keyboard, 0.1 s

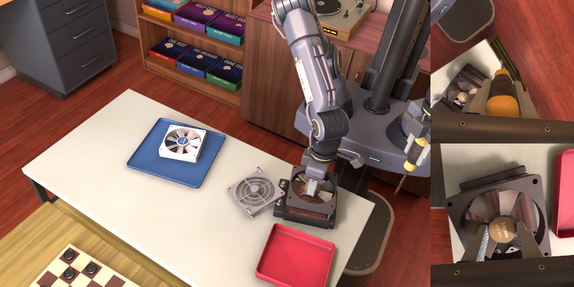R 269 860 682, 0 100 0, -43 0 -90, 41. L 457 666 616, 0 100 0, 33 0 -94, 31. Base. Camera 963, 0 72 70, 100 0 0

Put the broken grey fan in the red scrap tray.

R> a6 r6 s15 e1 j1 x16 L> x14
